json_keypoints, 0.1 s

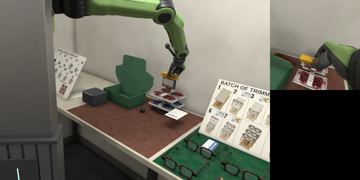R 396 -671 230, 31 35 -88, 63 -77 -8, 5, tips 16 34 125, 17 63 125, 7 45 62, -11 43 56. Base. Camera -820 -274 578, 93 -15 -34, -13 -99 7
{"arm": {"points": [357.9, -713.2, 336.3, 387.7, -661.3, 231.5, 403.6, -681.0, 229.3], "thumb": [16.1, 33.6, 124.6], "index": [16.7, 62.9, 125.5], "middle": [6.8, 45.2, 62.4], "ring": [-10.7, 42.8, 55.7]}, "base": [0.0, 0.0, 0.000]}

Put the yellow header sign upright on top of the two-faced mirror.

{"arm": {"points": [357.2, -712.8, 336.5, 388.7, -663.0, 231.5, 401.2, -678.5, 229.8], "thumb": [16.1, 34.1, 124.6], "index": [16.6, 62.4, 125.5], "ring": [-10.3, 42.4, 56.0]}, "base": [-0.1, 0.0, 0.000]}
